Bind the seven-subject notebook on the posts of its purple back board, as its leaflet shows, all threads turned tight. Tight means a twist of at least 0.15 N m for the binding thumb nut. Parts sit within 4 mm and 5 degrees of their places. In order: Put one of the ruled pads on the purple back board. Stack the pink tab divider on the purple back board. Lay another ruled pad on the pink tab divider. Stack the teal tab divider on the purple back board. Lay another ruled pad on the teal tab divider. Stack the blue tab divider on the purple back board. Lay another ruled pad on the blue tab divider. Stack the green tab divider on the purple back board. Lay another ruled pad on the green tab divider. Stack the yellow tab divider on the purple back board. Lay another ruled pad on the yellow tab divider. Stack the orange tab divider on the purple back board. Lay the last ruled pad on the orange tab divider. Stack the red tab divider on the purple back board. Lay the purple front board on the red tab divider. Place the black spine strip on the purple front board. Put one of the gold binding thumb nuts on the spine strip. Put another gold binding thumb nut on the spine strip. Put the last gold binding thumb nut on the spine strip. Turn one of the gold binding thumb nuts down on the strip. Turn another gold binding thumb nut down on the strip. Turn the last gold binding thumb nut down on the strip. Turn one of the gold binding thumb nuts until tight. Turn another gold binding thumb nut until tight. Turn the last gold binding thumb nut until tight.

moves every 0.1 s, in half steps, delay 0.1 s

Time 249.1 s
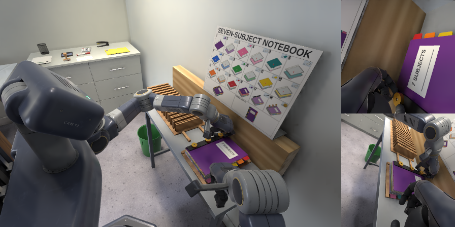C536 R532625314500600500499500600019t517524606i517570608m506544574r490541566l479539560e541625232 L556642389504594534400500509011t517472606i517435607m506457574r490460566l479461560e468613421

L498500500500526500500t500499500i500501500
L496500499500544500500t501492498i501506498m500500498r500500497l500499498
L496502499500566500500t501487496i502510495m500500497l501500497
L496502499500584502500t501487495i502512494m500500497l501500497
L496500499500590500500t501487495i502514494m500500497r500500497l501500497
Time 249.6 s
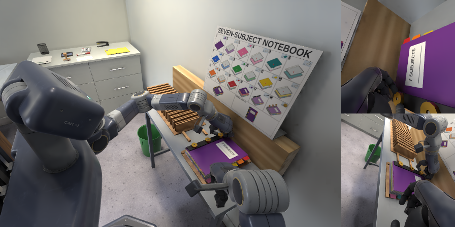C536 R532625314500600500499500600019t517524606i517570608m506544574r490541566l479539560e541625232 L557642389517594530413500549009t517471606i518437607m506457572r491460564l479461557e463620424

L498500500500590500500m500500497
L498500500500590500500m500500497r500500497l500500498e527512481
L498502500500590500500t502487494m500500497r499500497l500500498
L498502500500590500500
L498502500500584500500m500500497r500499497l500499498
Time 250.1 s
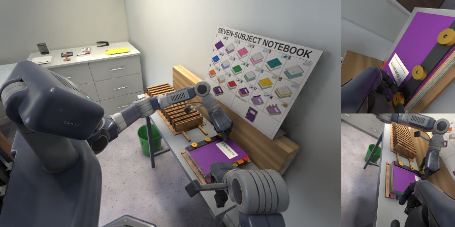C536 R532625314500600500499500600019t517524606i517570608m506544574r490541566l479539560e541625232 L557642388533594507480500598009t517471607i518437608m507457567r490460560l479461554e471622418

L498502500500552500500
L498502500500518500500
Lm500499498r500499498l500499499
hold
L498500500500500500500
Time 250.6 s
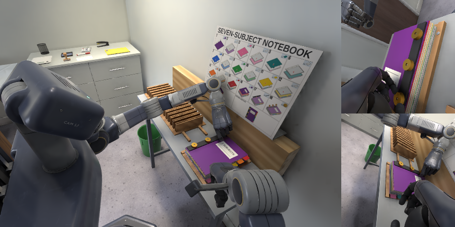C536 R532625314500600500499500600019t517524606i517570608m506544574r490541566l479539560e541625232 L557642388534594495513500599009t517471607i518437608m507456563r490458556l478459552e476620414

Lm500499499r499499499l500499499
hold
hold
L498498500
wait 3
L498500500t501488495i503513493r500499500
Lt500494497i501507497
L496502499500496500500t500501500i500500501r500501500
L496502499500492500500t500502500i499498500r500501500
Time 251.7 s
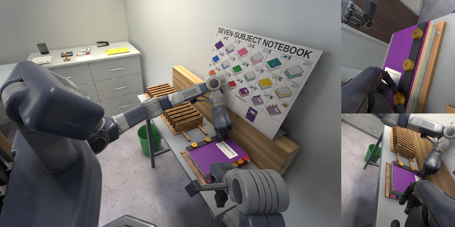C536 R532625314500600500499500600019t517524606i517570608m506544574r490541566l479539560e541625232 L557642387534594496511500599010t517471607i518437608m506455562r490457556l478458551e476620415

L498502500500482500500t500503500i499497500
L500502502502446500500t500504500i499496500
L500502502502414500500t500505500i499493500m500501503r500501502l500501502e444524540
L498500502500402500500t500502499m500502507r500501506l500501503
L496498499498402498500i500497500m500501508r500501506l501502506
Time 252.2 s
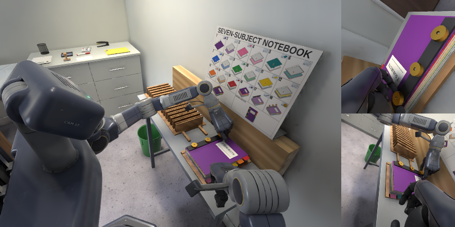C536 R532625314500600500499500600019t517524606i517570608m506544574r490541566l479539560e541625232 L557642389531594513464499593018t517477607i517431608m506456564r490459557l478459552e468624420

L497498497498406498500m500501507l501501504e483502511
L498498498500408498500i500501500m500500505r500500502l500500503e512512491
L500498500500404500500r500500502l500500502
L500498500500400500500r500500502
L498498500500428498500r500500502
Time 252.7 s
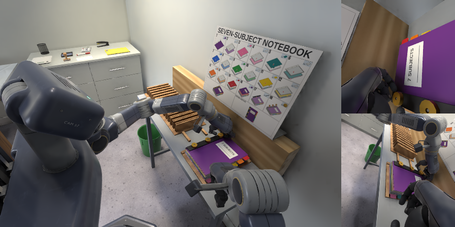C536 R532625314500600500499500600019t517524606i517570608m506544574r490541566l479539560e541625232 L556642390509594533404500528018t516477607i517430607m506457573r490459563l478460557e466625421

L497500497500470498500m500500501r500500502l500500501
L498500502
Li500499501
Lt500499500i500501501l501501501
Lt501495501i501504501
L498500502500502502500t501495500
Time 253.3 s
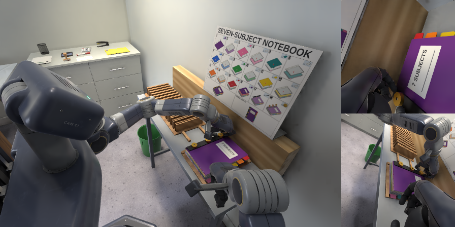C536 R532625314500600500499500600019t517524606i517570608m506544574r490541566l479539560e541625232 L556642389503594534400501506017t517476606i517431607m506457574r490459566l478460559e471621419

Li501505500
L498502500500502500500t499502500i500505500
L498502500500504500500t499503500i500505500
L496502499500508500500t500501500i499500500
L496502501500522500500t501494498i501505498m500500498r500500499l500500499
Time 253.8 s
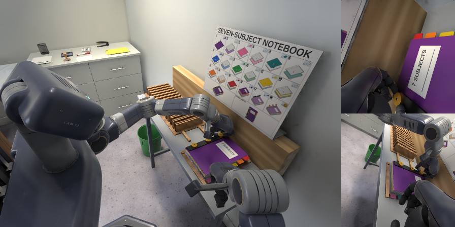C536 R532625314500600500499500600019t517524606i517570608m506544574r490541566l479539560e541625232 L556642389503594534400500508012t517474607i518437608m507457574r490459566l479461560e471622419

L496502499500540500500t501489496i502509495m500500497r500500497l500500497
L496500499500560502500t501487495i502512494m500500497l501500497
L497500497500580502500i502512494m500500497r500500497
L497500497500590500500t501487495i502514494m500500497r500500497l501499497
L496500499500592500500m500500497
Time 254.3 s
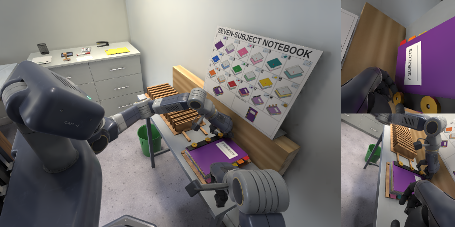C536 R532625314500600500499500600019t517524606i517570608m506544574r490541566l479539560e541625232 L557642389519594528419499558009t517471606i518437607m507457570r490460562l479461556e465628422

L496500499500592500500m500500497r500500497l500500498
L498502500498592500500i503514493m500500497r500499497l500500498
L498502500498592500500e545474471
L498502500500590500500m500500497r500499498l500499498
L496502499500564500500
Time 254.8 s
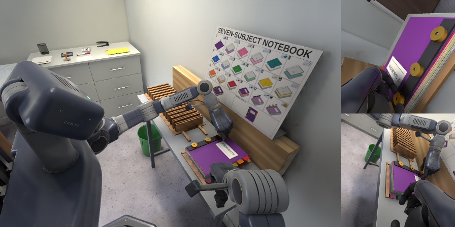C536 R532625314500600500499500600019t517524606i517570608m506544574r490541566l479539560e541625232 L557642388534594506484500599009t517471607i518437607m507457566r490459558l479460553e472626417

L496502499500526500500m500499498r500499498l500499499
hold
hold
L498498500500500500500
Lt503487493m500499499r499499499l500499499
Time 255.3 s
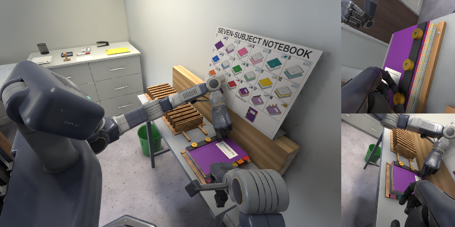C536 R532625314500600500499500600019t517524606i517570608m506544574r490541566l479539560e541625232 L557642388534594495512500599009t516471607i519437607m507456564r490458556l478459551e477622413

hold
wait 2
L496500499t501493497i500507497
L496502499502496500500t499500500i500501500
L498502500502492500500t500502500i500499500
L498502500500482500500t500503500i500497500
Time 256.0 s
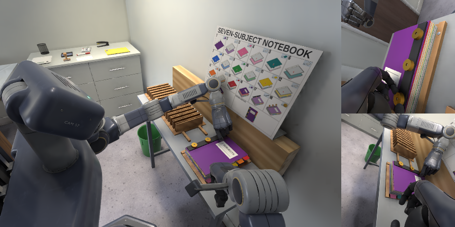C536 R532625314500600500499500600019t517524606i517570608m506544574r490541566l479539560e541625232 L557642388534594497511500599010t516471607i518437607m507455563r490457556l478458551e477622413

L498502502500448500500t500504500i500496500
L500502502500414500500t500505501i499493501m500501503r500501502l500501501
L498500502500402500500t501503499i499493501m500501506r500502506l501502505e447524535
L498496500500400498500t501501499i499497500r500501504l500501504
L498498498500402498500m500500506r501503504l501502504
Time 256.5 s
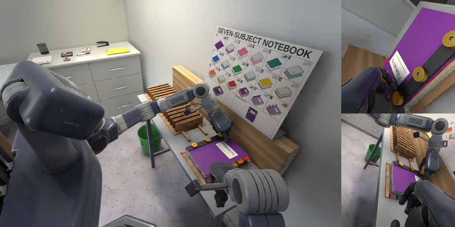C536 R532625314500600500499500600019t517524606i517570608m506544574r490541566l479539560e541625232 L557642389528594519447499585019t516477607i518429608m507456567r490459559l478460554e467629420

L498498498498404498500m500500505r500501505l501501504e499476506
L498498500498402498500m500501505l501501504
L498498500500406500500
L498496500500438500500r500500502l500500502
L498500498500476500500r500500501l500500501
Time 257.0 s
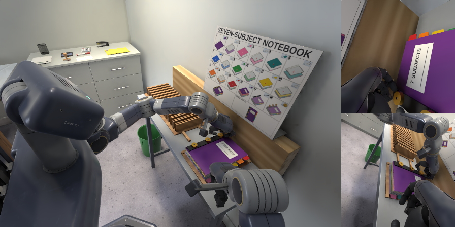C536 R532625314500600500499500600019t517524606i517570608m506544574r490541566l479539560e541625232 L556642390504594534401500513019t515477607i517430607m507457574r490460565l479461559e469622420

L498500498t502499499i499500501
L498500500500500500500
Lt501497500i500503501
Lt500495500i500505500
L498502500500502500500
Lt500497500i501505500
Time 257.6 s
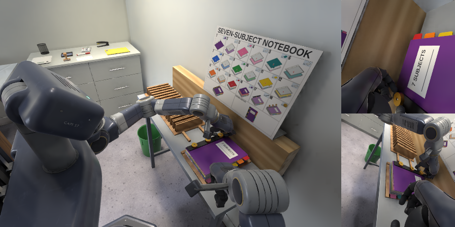C536 R532625314500600500499500600019t517524606i517570608m506544574r490541566l479539560e541625232 L556642389503594534400501508014t517474606i517432608m507457574r490460566l478461560e471621419

L498500500500504502500t500503500i501505500
L498500502500506502500
L498502500500510500500t500499499i500501499
L496502499500524500500t501492497i501505497m500500498r500499498l500500498
L496500499500542500500t501487496i502510495m500500497r500500497l501500497e476514515
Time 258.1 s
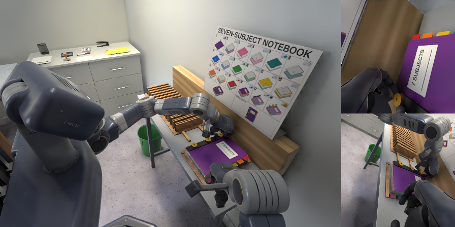C536 R532625314500600500499500600019t517524606i517570608m506544574r490541566l479539560e541625232 L556642389506594534401500516011t517474606i518437607m507457574r490460566l478461560e469623420

L496500499500564500500t501487496i502512495m500500497r500500497
L498500500500580500500t501487495i502513494m500500497r500500497l501499497
L498500500500588500500i502514494m500500497r500500497
L498500500500590500500t502487494m500500497l501499498
L498502500500590500500m500500497r500500497l500500498
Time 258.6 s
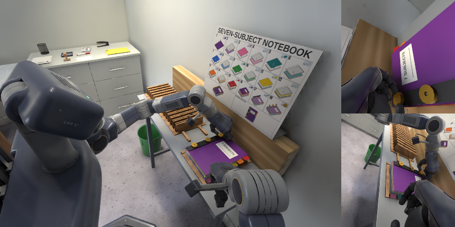C536 R532625314500600500499500600019t517524606i517570608m506544574r490541566l479539560e541625232 L557642389523594525428499569009t517471607i518437607m507457569r490460561l479460555e465627422

L498502500498590500500e534488479
L498502500500590500500i503514493m500500497r500499497l500500498
L498502500500584500500
L498500498500554500500
L498502500500520502500m500499498r500499499l500499499
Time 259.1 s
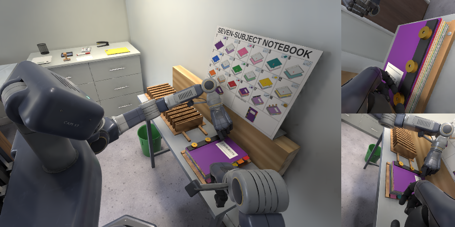C536 R532625314500600500499500600019t517524606i517570608m506544574r490541566l479539560e541625232 L557642388535594499504500600009t517471607i518437608m507457565r490459558l479460553e475623415

hold
hold
Lt501490495i501511494m500499499r500499499
L498502500502498500500t500496498i500505498m500499500
L498502500502492500500t500501500i500499500m500500501r500501500
L498502500500480500500t500502500i500498500m500501501r500501501
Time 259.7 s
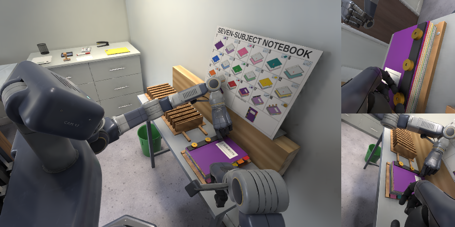C536 R532625314500600500499500600019t517524606i517570608m506544574r490541566l479539560e541625232 L557642387534594496511500599010t517471607i518437608m507455563r490458556l478459552e477622414

L498502500502448500500t500504501i500496500
L500502502502416500500t500505501i500495500e446528539
L498500502500402500500t500505500i499494501m500501504r500500503l500500502
L496498499498400500500t500502499m500500506r500501504l500501503
L498498500498402498500m500501507l501503504
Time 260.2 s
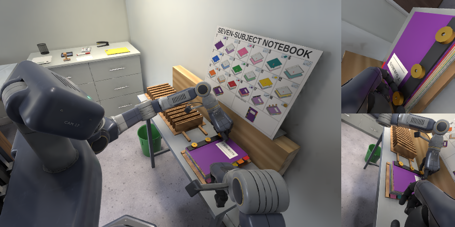C536 R532625314500600500499500600019t517524606i517570608m506544574r490541566l479539560e541625232 L557642388530594516457499590017t517477608i518432607m507456565r490459558l478459552e467627421

L498498500500406498500m500500506r500501506l501501505e496472507
L498496500500406500500t500499500
L498498500500406500500m500499503r499499503l500500503
L500498500500438498500r499500502l500500502
L498500498500478498500i499501500r500500501
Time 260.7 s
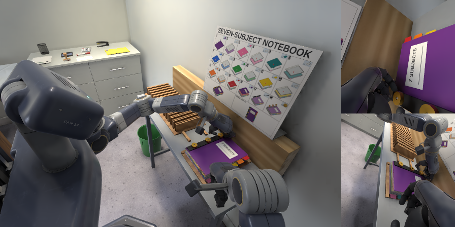C536 R532625314500600500499500600019t517524606i517570608m506544574r490541566l479539560e541625232 L556642390507594534402500521019t515478607i518430607m507457573r490460565l479461558e468621421

Lt503498498
hold
Li500503501
Lt502499499i500504500
L498500500500502502500i500505500
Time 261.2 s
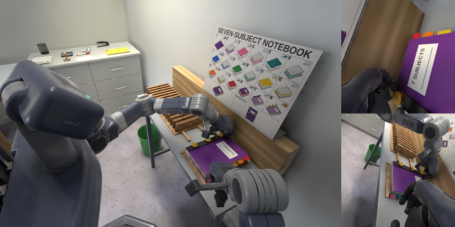C536 R532625314500600500499500600019t517524606i517570608m506544574r490541566l479539560e541625232 L556642389505594534401501511017t517476606i517432608m507456574r490460566l479461560e469620420

Li501505500
L498500502500502500500i501504500
L496500499500506500500i501504501
L496500499500510500500t500498500i500502500
L496502499500524502500t501492498i501506497m500500497r500500498l500500498
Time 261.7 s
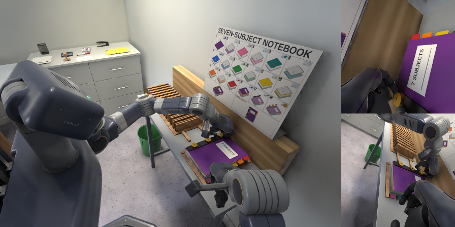C536 R532625314500600500499500600019t517524606i517570608m506544574r490541566l479539560e541625232 L556642389505594534401500514015t517476606i518437608m507456574r490460566l479461560e469620420

L496502499500542502500t501487496i502511494r500500497e478512514
L496502499500564500500t501488496i502512494m500500497l501500497
L496500499500580500500t501488496i503514494m500500497r500500497
L496500499500586500500t501488496m500500497r500500497l501499497
L496502499500588500500i502515493m500500497r500500497
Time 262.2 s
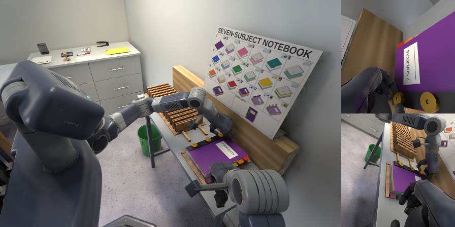C536 R532625314500600500499500600019t517524606i517570608m506544574r490541566l479539560e541625232 L557642389519594529418499557010t517471606i518437608m507456571r490460563l479461557e464624423

L496504499500590500500t502488494m500500497r500500497l500500498
L496502499500590500500m500500497r500500497l500500498
L498502500500590502500e549476466
L496502499500586502500m500500497r500499498l500499498
L496502499498554500500
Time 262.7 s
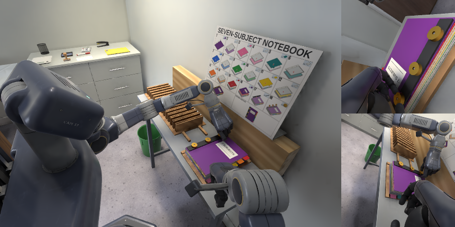C536 R532625314500600500499500600019t517524606i517570608m506544574r490541566l479539560e541625232 L557642388534594505488499599009t517471606i518437608m507456566r491460559l479460553e472624417

L496502499498520500500
Lm500499498r499499499l500499499
hold
L498498500500500500500
Lr500499499
hold
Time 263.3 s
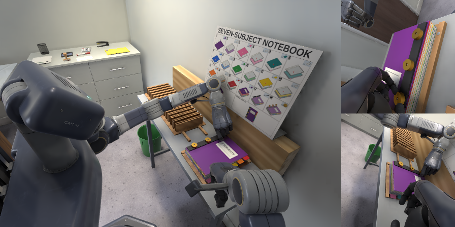C536 R532625314500600500499500600019t517524606i517570608m506544574r490541566l479539560e541625232 L557642388534594496512500599009t517471607i518437608m507455562r490458556l478458551e477621414

hold
L496502499t501490495i503514493r500499500
L496502499500498500500t500495498i501506497
L496504499500492500500t500501500i500499500r500501500
L496504499500482500500t500502500i499498500r500501500
L498502500500448500500t500504500i499497500
L500502502500414500500t500504500i499496501e446530539
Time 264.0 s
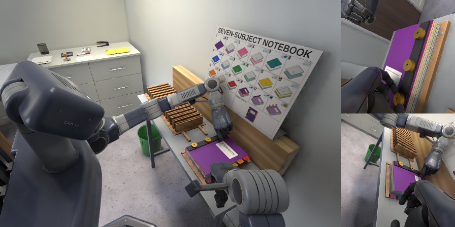C536 R532625314500600500499500600019t517524606i517570608m506544574r490541566l479539560e541625232 L557642388534594501500500600012t517472607i518436608m507455562r490458556l478458551e473625417

L498500502500402500500t500505500i499494500m500501504r500501502l500501502
L496498499500402500500t500502500m500501506r500501506l501503503
L498498498500404498500l500502505e484506509
L498498500498404498500m500500506l500501503
L498498498498402498500m499500506r500500502l500500502
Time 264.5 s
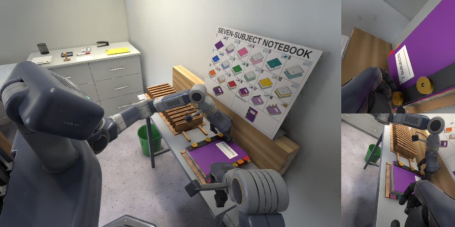C536 R532625314500600500499500600019t517524606i517570608m506544574r490541566l479539560e541625232 L557642389522594526426499567019t517477607i517430608m507456568r490460561l479461554e464627422

L498498500500402500500i500501500r500500502l501500502
L498498500500432498500i500501500m500500503r500500502
L498500498r500500502l500500502
L498500498500496502500t503498498r500500502l500500502
Lt504498498
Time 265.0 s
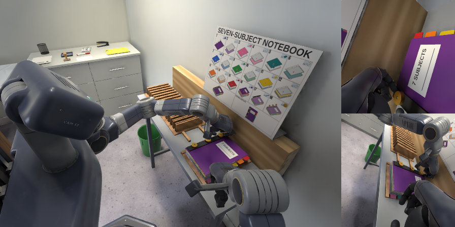C536 R532625314500600500499500600019t517524606i517570608m506544574r490541566l479539560e541625232 L556642390503594534400501506019t514478607i517430608m506456574r490460565l479461558e471622419

Lt502497499i500503500
Lt501496500i501505500
L498500500500500500500t500496501
Li501505500
Lt499498500i500505500
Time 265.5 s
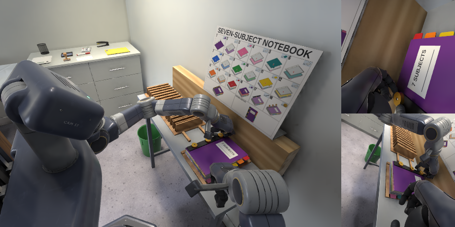C536 R532625314500600500499500600019t517524606i517570608m506544574r490541566l479539560e541625232 L556642389502594534400500506012t518473606i518435607m507456574r490460566l479461559e471622418

Lt499503500i500502500
Lt500498498i500503498m500500499
Lt501492497i502508496m500500497r500500497l500500498
Lt501486495i502512494l501500497
L498500500500510500500t501488496m500500497r500500497
L498500500500522500500t501487495i502514494m500500497r500500497l501499497
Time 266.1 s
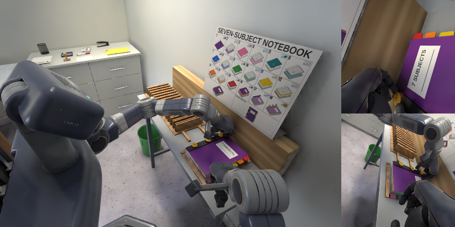C536 R532625314500600500499500600019t517524606i517570608m506544574r490541566l479539560e541625232 L556642389503594534400500507009t517471606i518437607m507456571r490460563l479461557e471622418

L498500500500550500500m500500497
L498502500500582500500i503514493m500500497r500500497l500500498
L498502500500596500500m500500497r500500497l500500498
L498502500500600500500
L498502500498600500500m500500497r500499497l500499498
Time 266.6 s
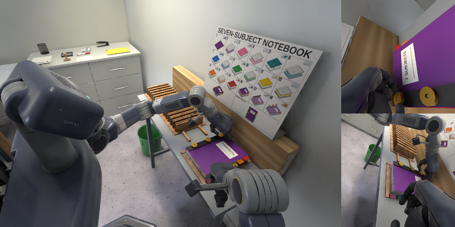C536 R532625314500600500499500600019t517524606i517570608m506544574r490541566l479539560e541625232 L557642389525594524432499573009t517471607i519437608m507456566r491460559l479460553e465629421

L498502500498600500500
L498502500500602500500
L496502499500600500500m500499498r499499499l500499499e561458458
L496502499500566500500
L496502499500526500500
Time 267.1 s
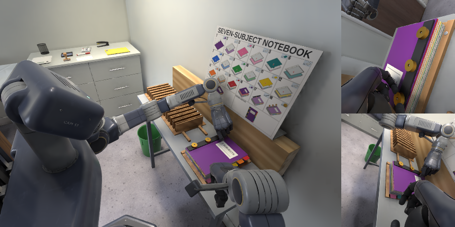C536 R532625314500600500499500600019t517524606i517570608m506544574r490541566l479539560e541625232 L557642388534594498507500600009t517471607i519437608m507456563r490458557l478459551e475625415

hold
hold
L498498500500500500500
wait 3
Lr500499499
L498500500t501494497i501507497r500499500
L498502500502498502500t500501500i500500501r500501500
L496502499502492502500t500502500i500498500r500501500
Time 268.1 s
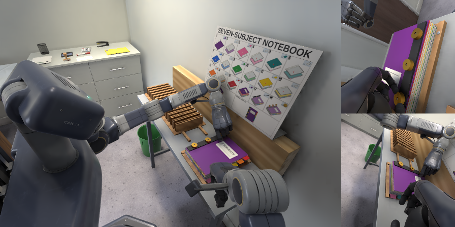C536 R532625314500600500499500600019t517524606i517570608m506544574r490541566l479539560e541625232 L557642387535594496512500599009t517471607i519437608m507455563r490457556l478459551e477623413

L496502499500480500500t500503500i500497500
L498504502500450500500t500504500i500495500
L500502502500422500500t500505501i499493501m500501503r500501502l500501501
L500500502500408500500t499503500i498493501m500501506r500501506l500501503e449524534
L498498500500406498500t500501499i498497500m500500507r500501505l501503504
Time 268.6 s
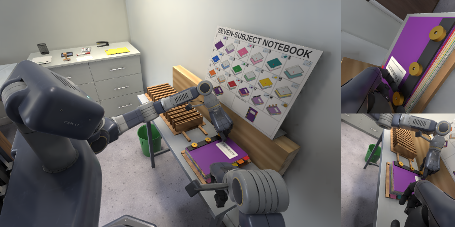C536 R532625314500600500499500600019t517524606i517570608m506544574r490541566l479539560e541625232 L557642388532594512467499594018t517477607i519431608m507456564r490459557l478459552e471628418

L497498497500406498500i499500500m500500506l501501505
L498498498498406500500m500500505r500500502
L498498500498406500500m500501504r500500502l500500503
L498498500500412498500r500500502e525466489
L498498500500446498500t500499500r500500502l500500502
